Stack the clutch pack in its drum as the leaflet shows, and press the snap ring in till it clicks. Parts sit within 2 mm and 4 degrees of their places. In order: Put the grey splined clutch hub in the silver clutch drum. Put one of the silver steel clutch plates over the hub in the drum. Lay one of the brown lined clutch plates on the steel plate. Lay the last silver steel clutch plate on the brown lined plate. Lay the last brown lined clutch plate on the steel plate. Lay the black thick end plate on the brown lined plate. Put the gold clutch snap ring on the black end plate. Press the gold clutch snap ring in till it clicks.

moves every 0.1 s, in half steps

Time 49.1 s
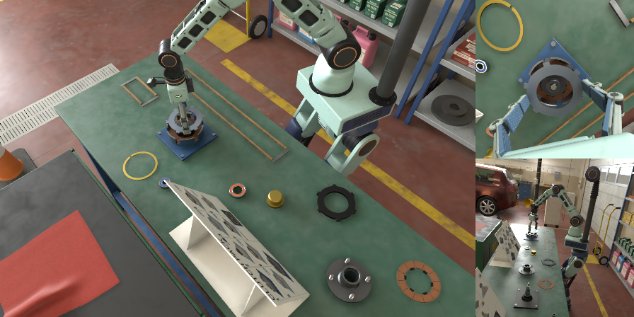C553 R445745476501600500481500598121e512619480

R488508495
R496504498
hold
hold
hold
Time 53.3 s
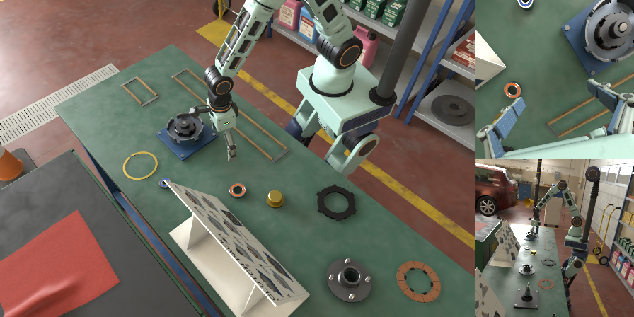C553 R483745444499600500462500592138e532607469

R583500434500486498500
R581500435500486498500
R585500432500484498500
R585500432500484500500
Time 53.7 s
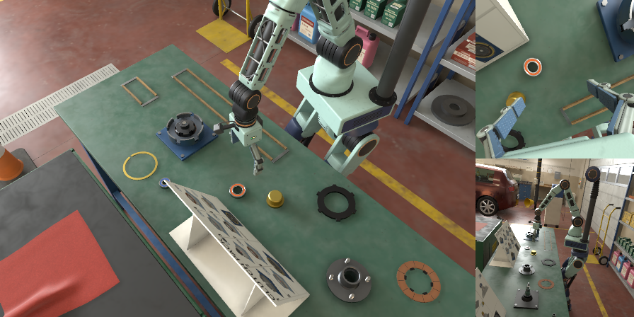C553 R501745429499600500451499587138e540605464

R583500432500484500500
R585502434500484498500
R583500434500482498500
R583500432500482498500
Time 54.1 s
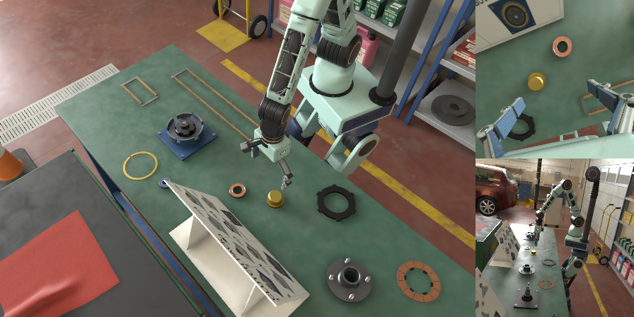C553 R520745414499600501441499580138e548604458

R583500432498482498500
R583502432498482500500
R583500434500484500500
R583500434500484498500
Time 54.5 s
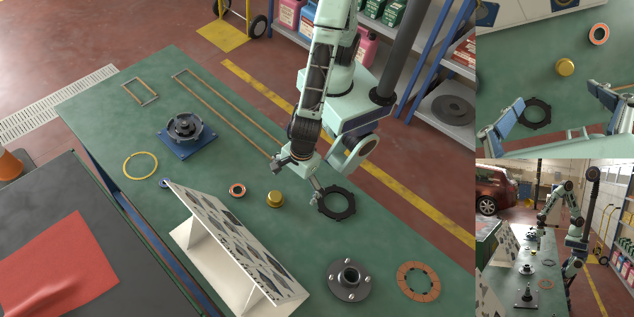C553 R538745399499600501431499572138e554606451

R585500432498482498500
R585500430498482500500
R583500432500482500500
R583502434500484498500
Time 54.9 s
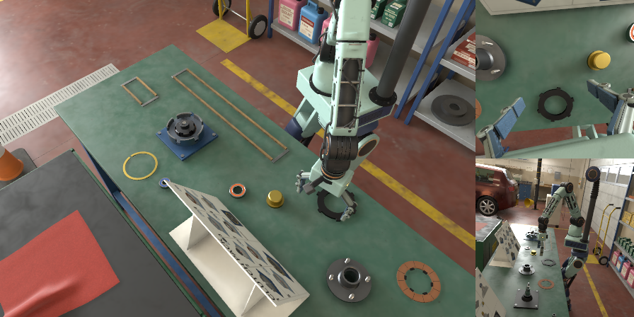C553 R557745384499600501422499562138e561609443

R583502432498484498500
R583500432498484500500
R583500434498484500500
R583500434500484498500
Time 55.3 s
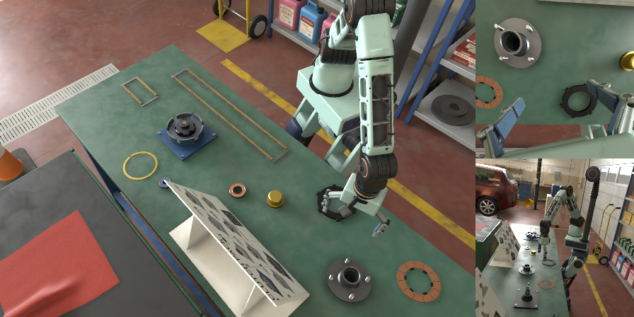C553 R576745370499600500415499552138e567615434

R585500430500484498500
R583502432498486500500
R585502432498486500500
R583500434498486500500
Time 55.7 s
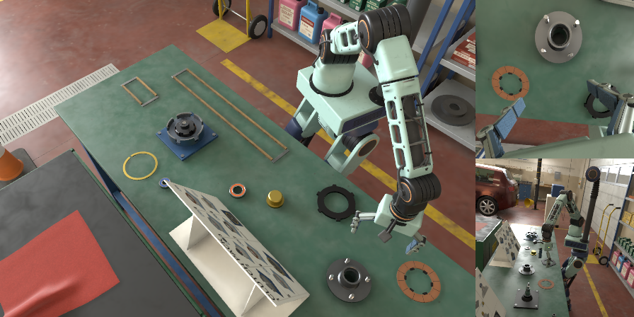C553 R594745355499600501409499542138e575624425

R583500432498486498500
R585504432498486498500
R581512433498488500500
R577522437498490500500
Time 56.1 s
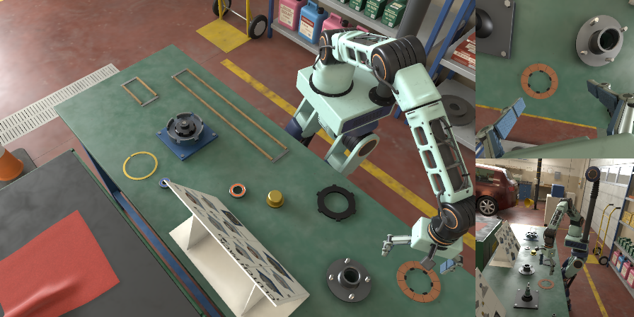C553 R613747340499600501406499533138e584637415

R562538451498492498500
R541552468498492498500
R519552483498494500500
R506542494498496500500
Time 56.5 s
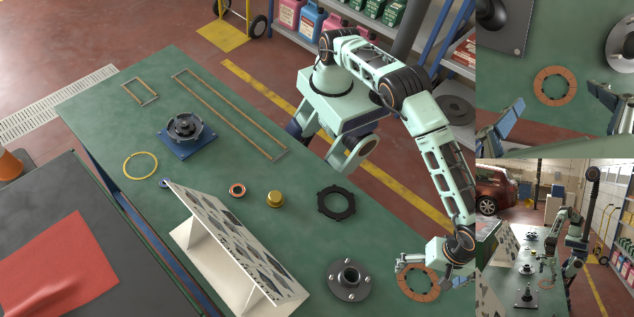C553 R620757334499600501404499528138e591652409

R500524498
R498512500
hold
R500500500
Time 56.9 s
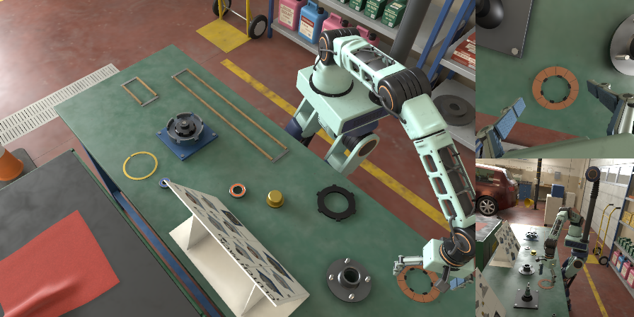C553 R620759334499600500404499528138e591654408

hold
hold
hold
R502512504
R502526508
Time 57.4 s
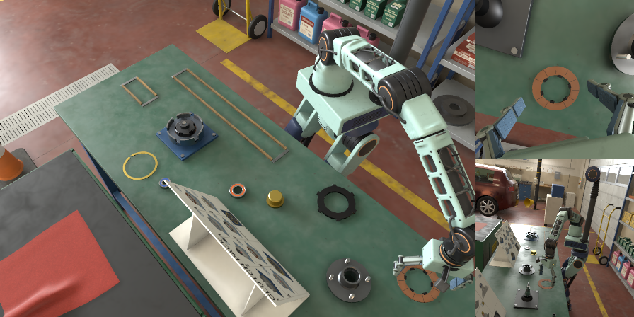C553 R621761334500600500404500528138e591654408

R500534508
R500532504
R500522502500500498500
R500510502
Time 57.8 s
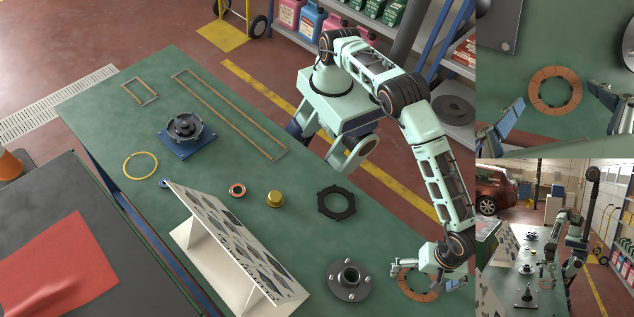C553 R621767335500600500404500528138e591656407

hold
hold
hold
R500500500500500500471
hold
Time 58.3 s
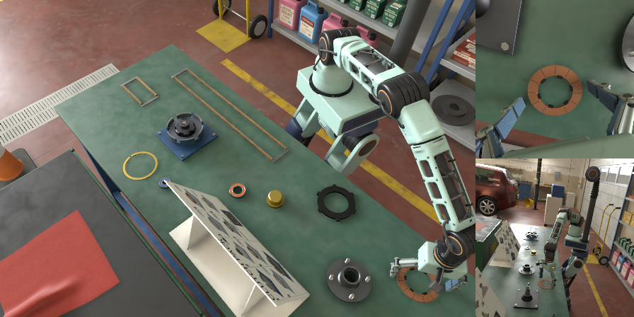C553 R621767335500600500404500528138e591656407

hold
hold
hold
hold
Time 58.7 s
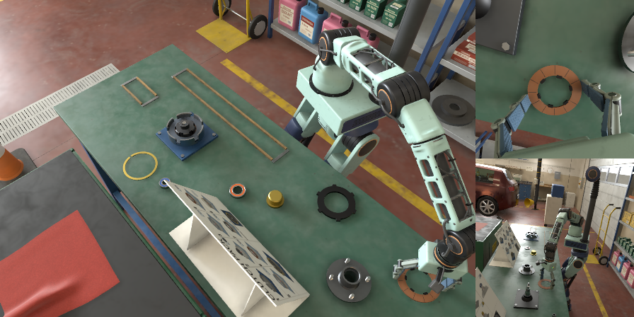C553 R621766335500600500404500528117e591656407

hold
hold
R500488500
R500470500
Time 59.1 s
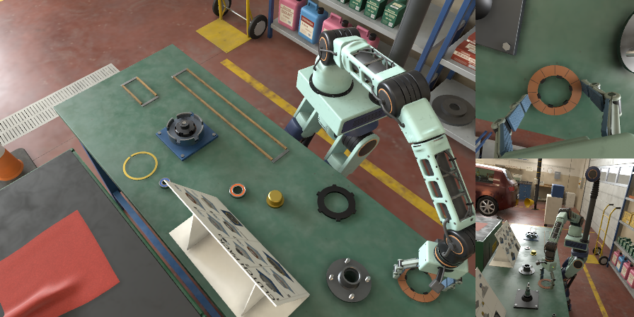C553 R621765335500600500404500528117e591655407

R496436502500502500500
R488414508500504500500
R469414521500506500500
R448428538502506502500
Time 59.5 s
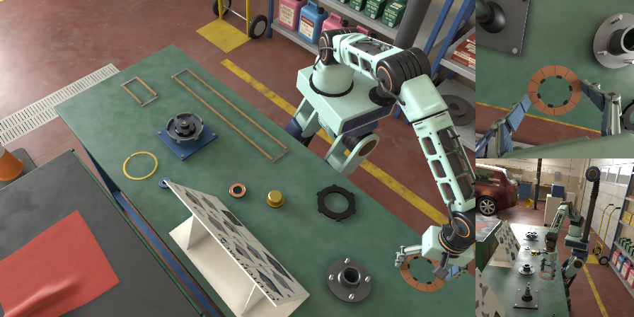C553 R616748339500600499405501531117e588643412

R428450553502506500500
R418474561502506500500
R413490566502506500500
R413496566502508500500
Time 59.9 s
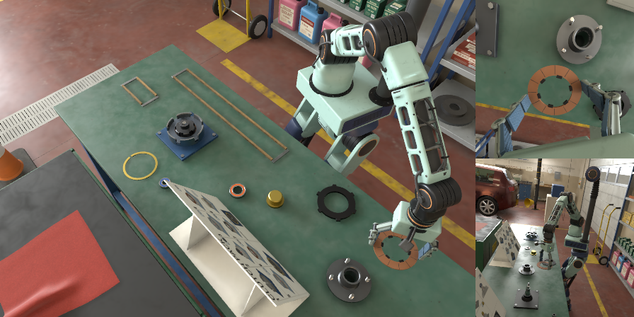C553 R598743352501600499406501535117e578627422

R411500568502508502500
R411500568502508502500
R415498564502508500500
R413498566502508500500
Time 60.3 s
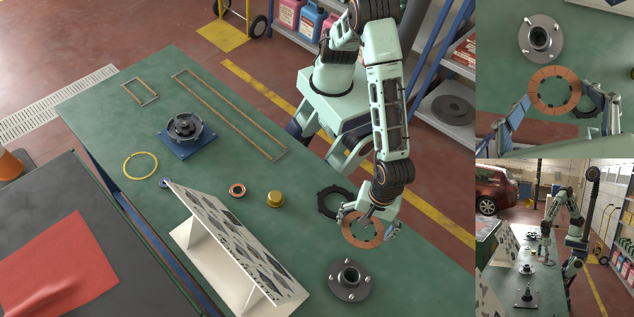C553 R579743367500600499409501541117e569617432

R413500566502508500500
R415500564502510500500
R411500566502510502500
R413498566502508502500
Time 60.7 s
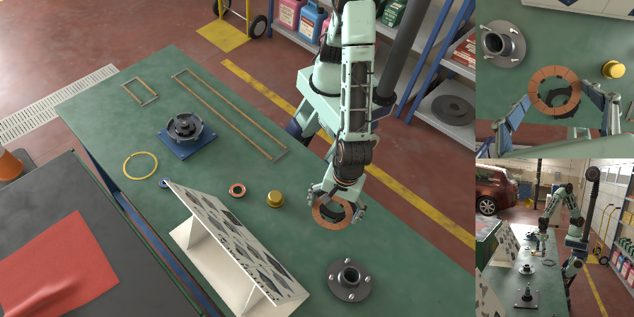C553 R560743381500600500412500547117e561610441

R415500566502508500500
R415500564502510500500
R413500564500510500500
R415498566500510500500
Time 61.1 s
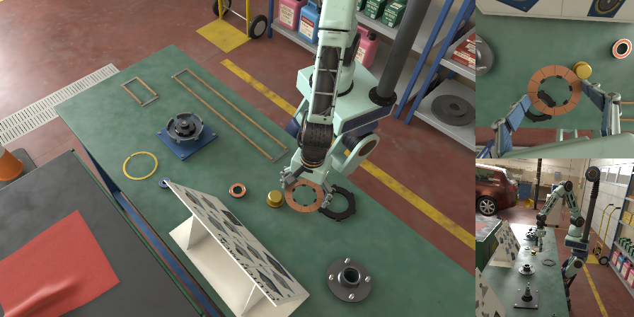C553 R540743396501600499415501553117e555607450

R413498566502510502500
R413500564502508502500
R413500566502508500500
R413500566500510500500
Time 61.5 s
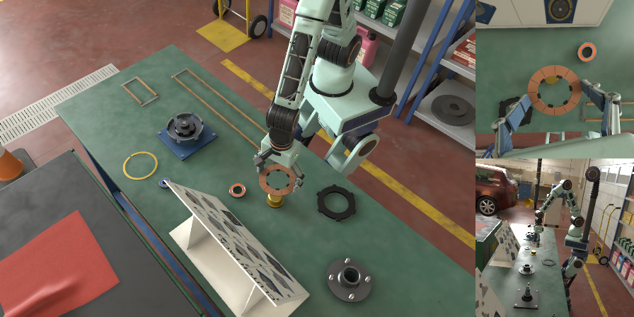C553 R521743410501600500419501559117e548605457

R413500566500510502500
R413500566500508502500
R413498566502508500500
R415500564502508500500
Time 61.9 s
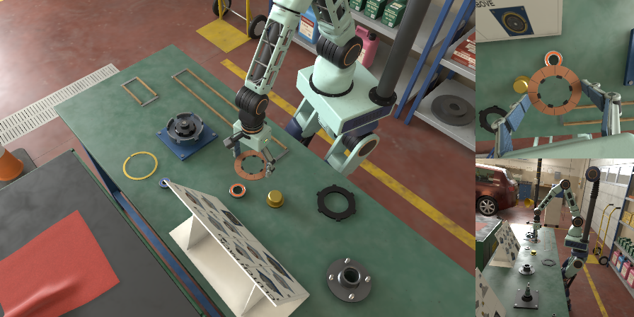C553 R502743425501600500423501564117e541605464

R415500564500508502500
R413500564500508502500
R413500566500508502500
R413500564500508502500
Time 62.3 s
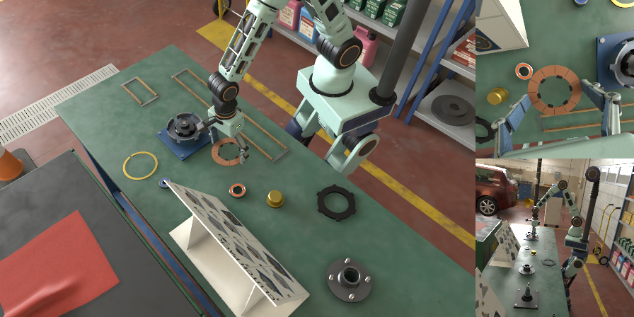C553 R483743439500600500427501569117e533607469

R413498564500508500500
R413500566502506500500
R416502562502506502500
R424500557500506502500
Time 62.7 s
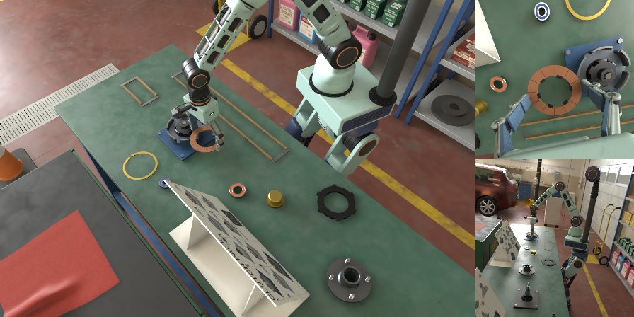C553 R464743453501600500431500572117e524611474

R444500542
R461500530
R479498513
R490498504
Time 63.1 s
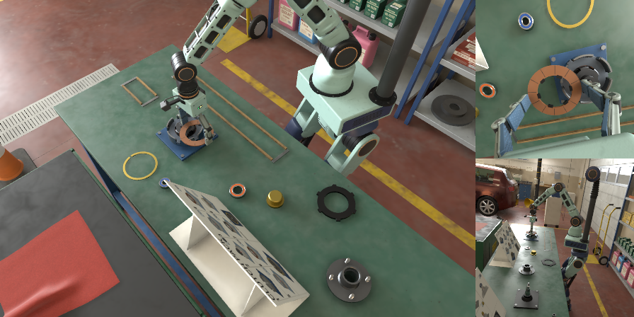C553 R457743459500600500431500573117e519614477

R498500502
hold
R502500500500502500500
hold
